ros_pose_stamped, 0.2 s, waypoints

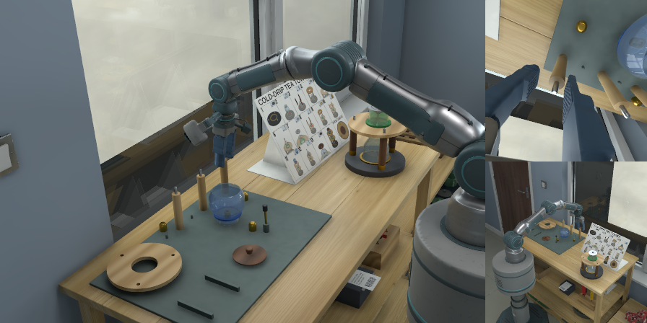R 801 -23 122, 14 1 -99, -14 99 0, 42. Base. Camera -190 1222 946, 52 -72 -46, -82 -57 -4
pose: {position: {x: 0.8011, y: -0.0228, z: 0.1217}, orientation: {x: -0.068, y: 0.995, z: 0.003, w: 0.072}}
gripper: {position: 0.0422}
base: {forward: 0.0000, left: 0.0000, turn_left: 0.000}

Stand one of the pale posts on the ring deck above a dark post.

pose: {position: {x: 0.8006, y: -0.0256, z: 0.1037}, orientation: {x: -0.064, y: 0.995, z: 0.003, w: 0.073}}
base: {forward: 0.0009, left: 0.0008, turn_left: 0.000}
